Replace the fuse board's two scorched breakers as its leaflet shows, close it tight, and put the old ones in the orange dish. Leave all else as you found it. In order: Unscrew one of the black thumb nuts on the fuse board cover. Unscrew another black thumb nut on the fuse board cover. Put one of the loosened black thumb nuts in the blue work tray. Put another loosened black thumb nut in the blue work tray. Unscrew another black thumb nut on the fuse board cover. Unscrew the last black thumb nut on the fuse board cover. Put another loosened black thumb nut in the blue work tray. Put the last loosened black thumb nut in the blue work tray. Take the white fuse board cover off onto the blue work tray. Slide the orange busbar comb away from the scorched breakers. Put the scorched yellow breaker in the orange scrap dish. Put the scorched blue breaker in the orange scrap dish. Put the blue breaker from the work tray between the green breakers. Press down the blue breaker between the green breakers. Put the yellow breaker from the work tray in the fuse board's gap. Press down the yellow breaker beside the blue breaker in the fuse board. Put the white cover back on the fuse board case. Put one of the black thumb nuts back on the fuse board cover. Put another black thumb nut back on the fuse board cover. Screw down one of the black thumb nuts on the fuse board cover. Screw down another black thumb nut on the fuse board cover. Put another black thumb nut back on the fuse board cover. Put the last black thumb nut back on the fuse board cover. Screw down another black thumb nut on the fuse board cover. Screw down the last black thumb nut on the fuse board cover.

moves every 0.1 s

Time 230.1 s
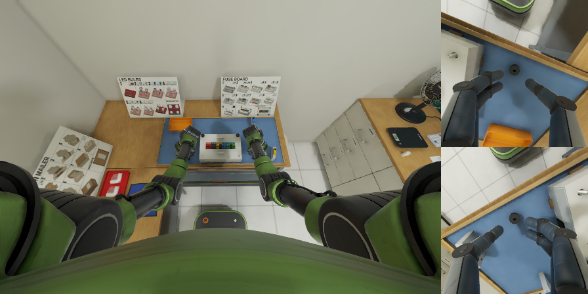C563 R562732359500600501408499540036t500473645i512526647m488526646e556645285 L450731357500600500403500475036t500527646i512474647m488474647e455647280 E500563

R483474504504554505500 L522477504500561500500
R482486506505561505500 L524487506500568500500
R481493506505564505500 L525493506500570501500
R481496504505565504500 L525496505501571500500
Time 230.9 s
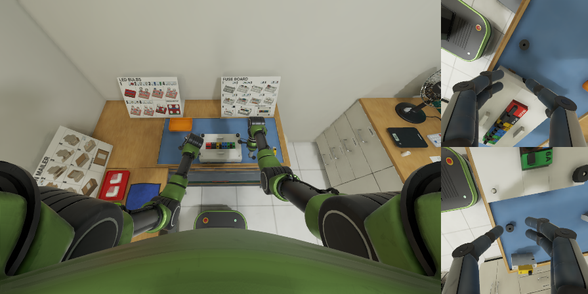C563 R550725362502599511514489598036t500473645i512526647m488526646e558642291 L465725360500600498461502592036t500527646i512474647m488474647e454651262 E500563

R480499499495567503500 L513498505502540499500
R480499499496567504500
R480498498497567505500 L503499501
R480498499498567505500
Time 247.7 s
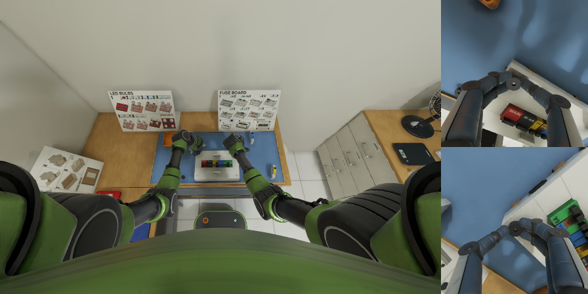C563 R529731362500600498453498412016t500483644i512516646m488515646e551649271 L468731361498600499584503555015t500518645i512487645m488484646e451650270 E500563

R500499498502439500500t500499500i500502500m500502500 L500498498503438499500t500501500i500498500m500498500
R500499499503458500500t500498500i500503500m500503500 L501498498503458499500t500502500i500497500m500497500
R500499500t500498499i500505500m500504500 L501499499502476499500t500502499i500496500m500496500
Rt500497500i500505500m500506500 Lt500504499i500493500m500495500
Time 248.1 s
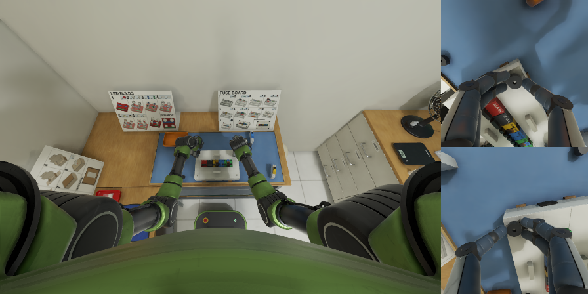C563 R529731363501600500495500400024t500478644i512520646m488519646e555651267 L468731362499600500551501586022t500521645i512483645m488480646e452651264 E500563

Rt500496500i500504500 Lt500505500i500493501
R500500500500499501500t500497501i500503501 Lt500503501m500497501
Rm500502501 Li500497501
hold
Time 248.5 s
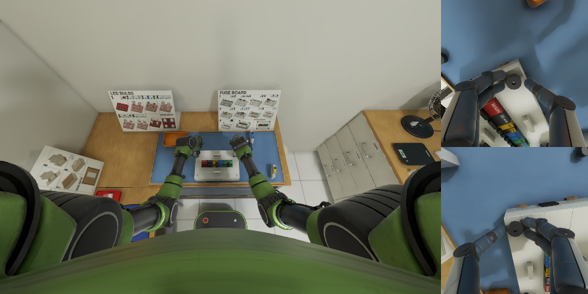C563 R529731363500600500497500400031t500475645i512523647m488523647e555651266 L468731361499600500549501587031t500525645i512477646m488477647e452651263 E500563

Ri500501500m500501500 Lm500499500
R500499498500505500500 L500499499500506500500
R501499497500522500500 L501499498500523500500
R501498497500541500500 L501499498500541499500
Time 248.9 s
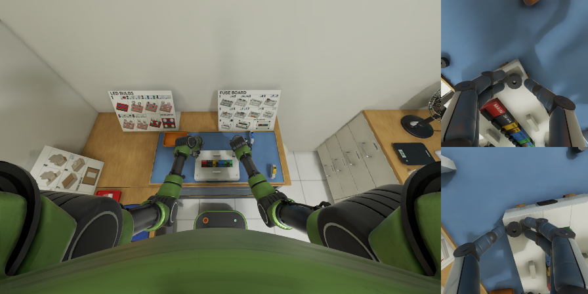C563 R529731362500600499486499401032t500475645i512524646m488524646e555651267 L468731361499600500559501581031t500525645i512477646m488476647e452651264 E500563

R501498498500557500500 L501498498500557499500
R501498499500567499500 L501498499500567499500
R501499500500573499500 L501498499501573499500
R501498500501575499500 L501498499500575498500
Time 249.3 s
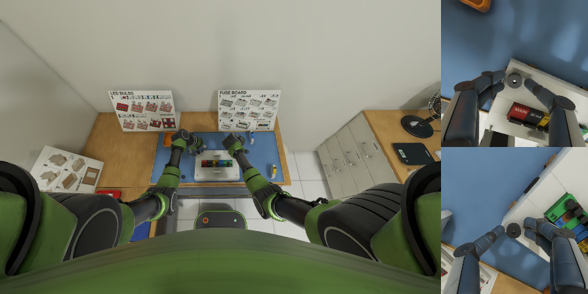C563 R530731362498600499426498433032t500475645i512524646m488524646e551649273 L468731361498600501597502524031t500525645i512477646m488476647e451649272 E500563

R501498500500576498500 L501498499500576498500
R501498499500576498500 L501498499499576499500
R501498499499576499500 L501498498499577499500
R501498498499576499500 L501498498498577500500
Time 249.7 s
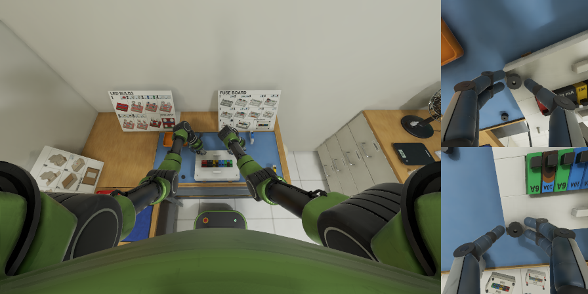C563 R530731362499600501400499508032t500475645i512524646m488524646e544643287 L468731361500600502584502445031t500525645i512477646m488476647e452644286 E500563

R501498497498577499500 L501498497498576501500
R502497497498577499500 L500497497498576501500
R501497497498577500500 L500497497498576501500
R501497497498576500500 L500497497498576501500
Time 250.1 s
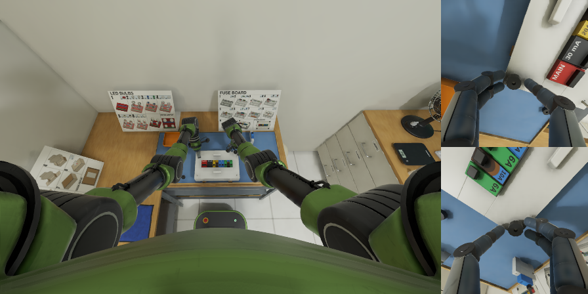C563 R530731361500600501438499578032t500475645i512524646m488524646e543634301 L468731360501600502518502402031t500525645i512477646m488476647e456637298 E500563

R501498496498576501500 L499498498499576502500
R500498496499576501500 L499498498499576502500
R500498497499577501500 L499498498500577502500
R500498497499577501500 L500498498500577502500
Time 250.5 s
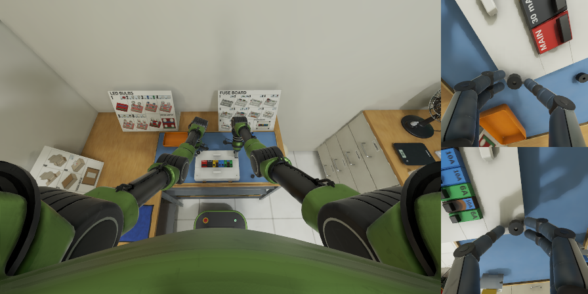C563 R529731361501600501514499599032t500475645i512524646m488524646e547632304 L468731360501600501441502420031t500525645i512477646m488476647e461636298 E500563

R500498498499577502500 L500498498500577502500
R499498498500576502500 L499498499500576502500
R499498498500576502500 L499499499500576502500
R498498499500576502500 L499499499500576502500
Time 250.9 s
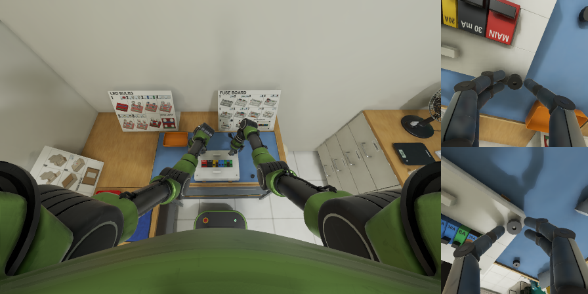C563 R529731361501600500582499558032t500475645i512524646m488524646e554640294 L468731361501600500401501488031t500525645i512477646m488476647e462643286 E500563

R499498499500577502500 L499499499501577502500
R499498499501577501500 L499499499501577501500
R499499499501577501500 L499499499501577501500
R499499499502576501500t500502500i500498500m500498500 L499498500502576500500t500497500i500502500m500502500
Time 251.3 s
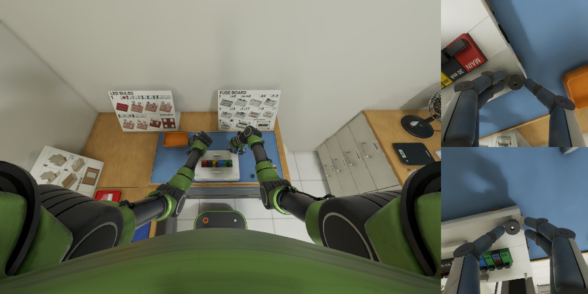C563 R530731362501600498598498480032t500475645i512524646m488524646e557647279 L468731361500600498424502565031t500525645i512477646m488476647e458649272 E500563

R498499500502572501500t500505500i500495500m500496500 L500498500502572500500t500495500i500505500m500505500
R498499501502567501500t500502500m500496500 L500499501502567500500t500495500
R499499502503558501500t500499500i500495500m500496500 L500499502503557500500t500501500i500505500m500505500
R499499502503539501500i500496500m500496500 L501499502503539499500t500498499i500501500m500501500
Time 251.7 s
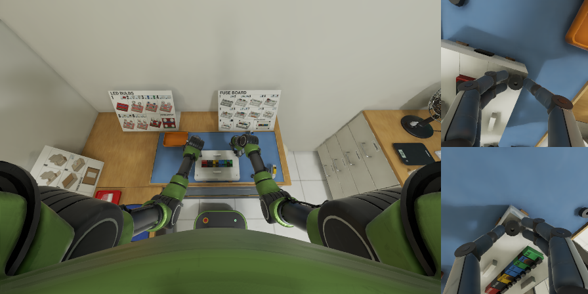C563 R530731362500600498562498422026t500476646i512519646m488519646e557650268 L468731361499600498483501599024t500523646i512482646m488481647e455651263 E500563

R499499501502522501500t500507498i500496499m500497499 L501499502t500487495i500508497m500508497
Rt500523492i500486495m500486495 Lt500473489i500517493m500518493
Rt500500501i500500501m500500501 Lt500467482i500524489m500525489
Rt500506498i500496499m500497499 Lt500472484m500521490
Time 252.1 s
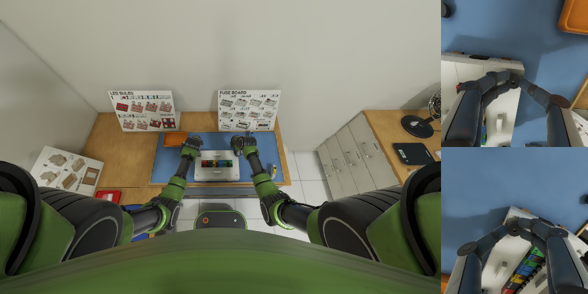C563 R529731362499600499551500414018t500480645i512515646m488516646e557651266 L468731361500600500495500600013t500515643i512484645m488486645e454651261 E500563

Rt500517492i500487494m500487495 Lt500474486m500520491
Rt500526487i500480491m500480491 Lt500476488i500521491m500518493
R501499498500494500500t500523489i500483493m500483493 L500499497500495500500t500477489i500520492m500517493
R501498497500479499500t500523489i500482492m500483493 L500499497500479500500t500478489m500516493
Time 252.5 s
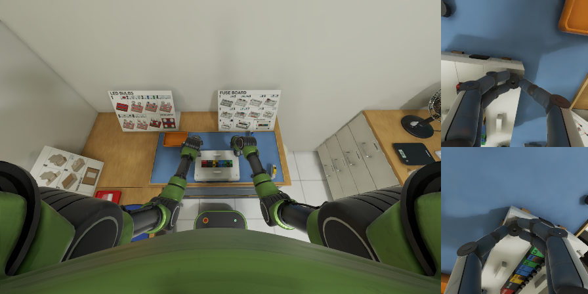C563 R529731362500600500554500416014t500482644i512513645m488513645e557651266 L468731361500600500493500600013t500516644i512485645m488486645e454651261 E500563

R501498497500462500500 L500498497500463500500i500519492
R501498497500447500500i500483493m500484494 L499498497500447500500t500479490i500518493m500515494
R501498497500436501500t500522490m500485494 L499498497501436500500i500517493m500514494
R501498497501428501500 L499498497501428501500
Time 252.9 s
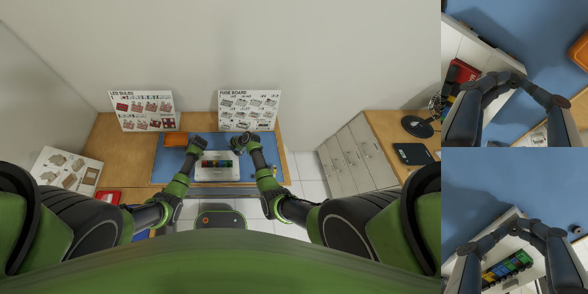C563 R529731361502600499589498455014t500482644i512513645m488513645e558650270 L468731361502600499443502582014t500516644i512485645m488486645e456651265 E500563

R500498497501425502500i500484493m500486494 L499498497501424502500
R500498497500423502500t500521490 L499498497501423502500
R500498497499423502500 L499498497500423502500
R500498497499423502500t500520491m500487494 L500498497500423502500
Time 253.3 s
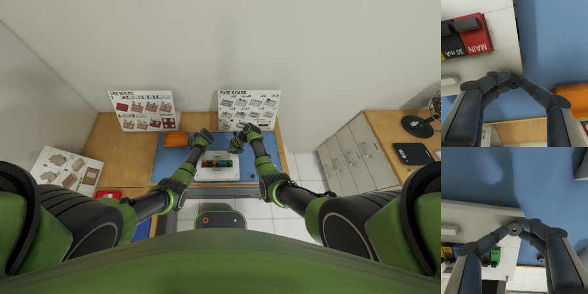C563 R529731362501600501594498534014t500482644i512513645m488513645e556645284 L468731361502600501401501515014t500516644i512485645m488486645e460647277 E500563

R500497497498423501500i500485494 L500497497499423501500
R500497497498423501500 L500497497499423501500
R501497497498423500500i500484493 L500497497499423501500
R501497497498424500500 L501497497499423501500
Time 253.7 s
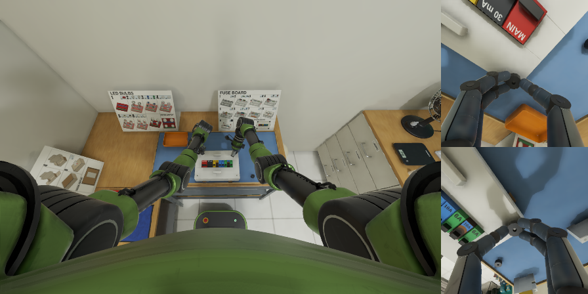C563 R530731362500600502539498592014t500482644i512514645m488513645e552637299 L468731360501600502422502438014t500516644i512485645m488486645e463640291 E500563

R501497497498424500500 L501497497499423500500
R501497497498424500500 L501497498499423500500
R501497497499424500500 L501497498498423500500
R502497497499424500500i500483493m500485494 L501497498498424499500
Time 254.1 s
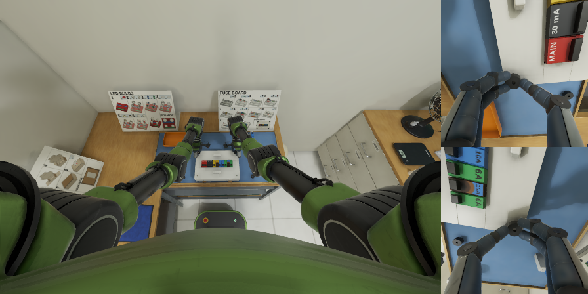C563 R530731361499600501460499591014t500483644i512514646m488514645e545631305 L468731360500600502492502400014t500516644i512485645m488486645e460636299 E500563

R502498497499424499500 L501497498499424499500
R502498497500424499500 L501498499500424499500
R502498497500424499500 L501498499500423499500
R502498497501424499500 L501498499500423499500
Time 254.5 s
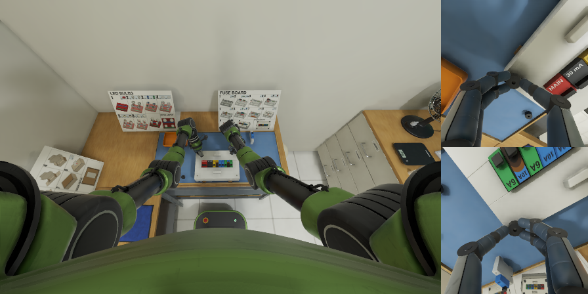C563 R530731362498600500406498534014t500483644i512514646m488514645e543637296 L469731360499600501567502425014t500516644i512485645m488486645e454640294 E500563

R502498498501424499500t500518492 L501498499500423499500
R501498498501423499500 L501498500500423498500
R501498498501423499500 L501497500500423498500
R501498498501423499500 L500498500501423499500
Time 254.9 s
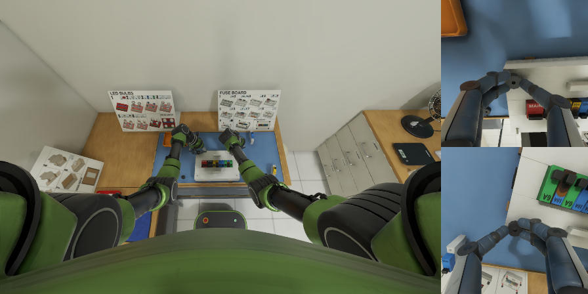C563 R529731362499600498411498454014t500483644i512514646m488514645e547645281 L469731360499600500600501497014t500516644i512485645m488486645e451646280 E500563

R501498498502424499500t500517493i500485493m500486494 L500498500501423499500t500480491i500516493m500513495
R501498498502426500500t500508497i500493497m500493497 L500498500501426499500t500490496i500508497m500506498
R501498498502430500500t500500499i500501500m500500501 L500498500502429499500t500501500i500500501m500499500
R501499499503439501500t500499500i500502500m500502500 L500499500502438499500t500501500i500498500m500498500
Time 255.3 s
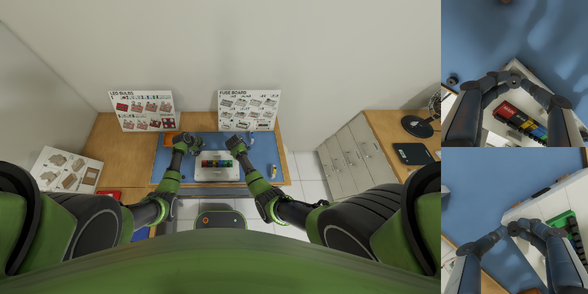C563 R529731361501600497469497405018t500480644i512514646m488515646e553650269 L468731361500600498572501569017t500519644i512484646m488485645e452650267 E500563

R501499500503458501500t500499500i500504500m500503500 L501499500503458500500t500502500i500497500m500497500
Rt500498500i500505501m500504500 L501499500502477500500t500502500i500496500m500496500
Rm500504500 Lt500502500i500497500
Ri500503500 Li500498500
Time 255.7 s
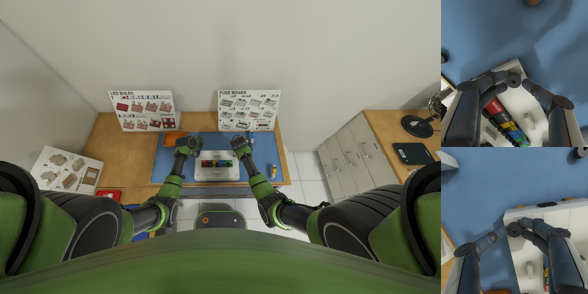C563 R530731362500600499496499400024t500478644i512518646m488519646e555651266 L469731361500600500551500586023t500521644i512480646m488481645e452651263 E500563

R499499500t500499500i500505500m500504500 Li500498500m500498500
Lt500502500i500497500m500497500
R500499499500505500500t500498501m500503501 L500499499500505500500t500502501m500496501
R500499498500522500500i500502500 L499499498500522500500t500503501i500498501
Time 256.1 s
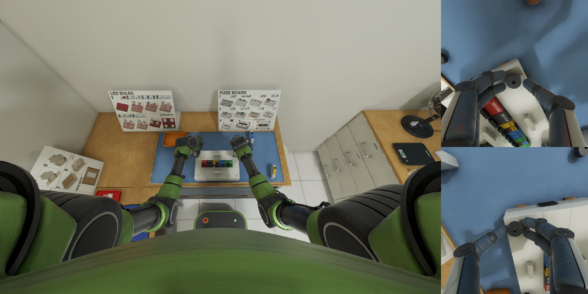C563 R530731362500600500494500400029t500476645i512523646m488523646e555651266 L469731361500600500552500585028t500523645i512478646m488478646e452651263 E500563

R500498499500541500500 L499498498500541500500i500498501
R500498499501557500500m500501500 L499498499501557500500
R500498501501567500500 L500498500501567500500m500499500
R500499501501572499500 L501499500500572499500
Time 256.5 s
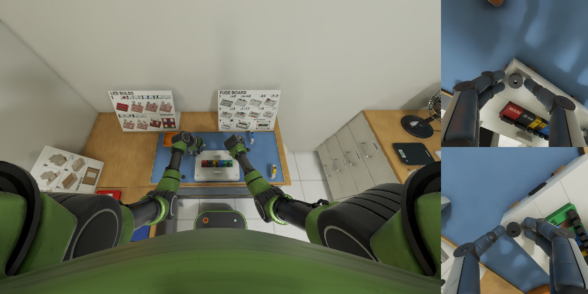C563 R529731362499600499440498420031t500475645i512523646m488524647e552650271 L468731361498600500591501542031t500525645i512476647m488477646e451650269 E500563

R501498501501575499500 L501498500500575499500
R501498500500576499500 L501498499499576499500
R501498499500576499500 L501498498499576499500
R501498498499576499500 L501498498499576499500
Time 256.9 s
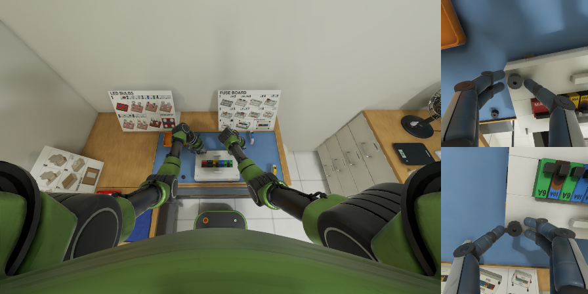C563 R529731362498600501401498488031t500475645i512524646m488524647e546645283 L468731361499600502593502464031t500525645i512476647m488476646e451646283 E500563

R501498498499576499500 L501498498498576500500
R501498498498577500500 L500498498498576500500
R501498497498577500500 L500498498498576501500
R501498497498577500500 L500498497498576501500
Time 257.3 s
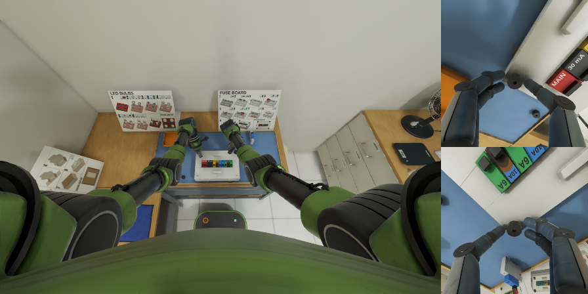C563 R529731362499600502423498564031t500475645i512524646m488524647e543636298 L468731360500600502538502407031t500525645i512476647m488476646e455638296 E500563

R501497497498576501500 L500498497499576501500
R501497497498576501500 L500497498499576502500
R500497497499576501500 L500497498499576502500
R500498497499577502500 L500498498499576502500
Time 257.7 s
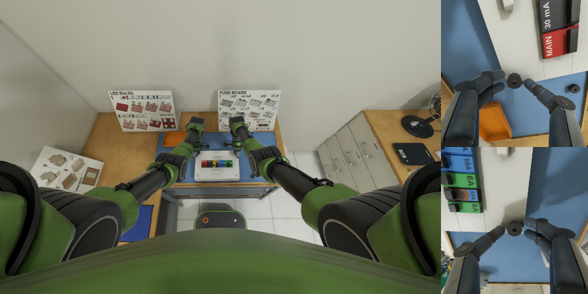C563 R529731361501600502494498600031t500475645i512524646m488524647e546632305 L468731360501600501459502409031t500525645i512476647m488476646e460636299 E500563

R500498497499577502500 L499499498499577502500
R500499498499577502500 L499499499500577502500
R499498498499576502500 L499499499500576502500
R498498499500576502500 L499499499500576502500
